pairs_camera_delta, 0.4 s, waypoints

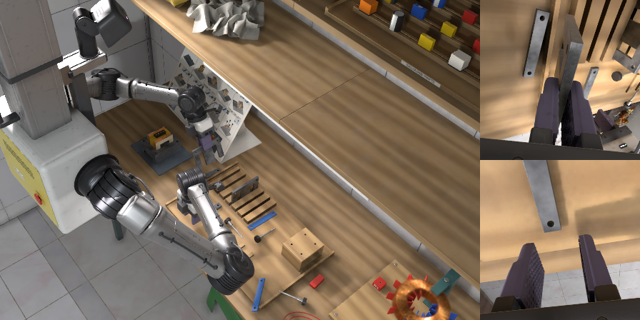R -155 180 1822, -3 67 74, 63 59 -50, 36. L -119 -53 1924, 24 85 46, 59 25 -77, 8. Base. Camera 1544, 3 -67 -74

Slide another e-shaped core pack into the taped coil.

R: position x=-5 y=+0 z=+5 rotation rx=+0.4 ry=-0.5 rz=-0.2 | L: position x=-111 y=-84 z=+48 rotation rx=-16.5 ry=+10.1 rz=-9.7 grip=-8 | base forward=+0 left=+0 turn_left=+0.0
